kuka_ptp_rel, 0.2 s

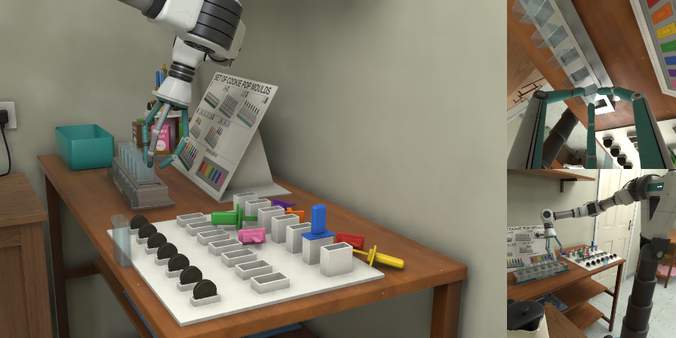R joints 47 57 -56 72 -91 87 -50, 498 -334 90, -16 30 -94, -54 -82 -17, 30, tips 0 -22 199, 17 10 199, -20 11 200. Torso joints 525. Base. Camera -843 -681 419, 97 8 -25, 8 -100 0

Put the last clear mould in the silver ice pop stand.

GRIP(31.4)
SET_index({index_x 1.5, index_y 1.3, index_z 0.5})
